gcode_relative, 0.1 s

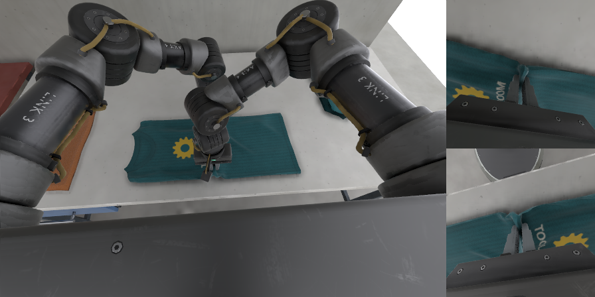R 364 8 844, 0 0 -100, 1 100 0, 8. L 562 6 844, 0 0 -100, -1 -100 0, 8. Base. Camera 114 -5 1442, 47 -4 -88, -7 -100 0

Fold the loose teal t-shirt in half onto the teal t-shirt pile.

T1 G91 G1 X0.0 Y0.1 Z11.3
T2 G91 G1 X0.3 Y0.6 Z11.3 A0.0 B0.0 C0.0 S7.4
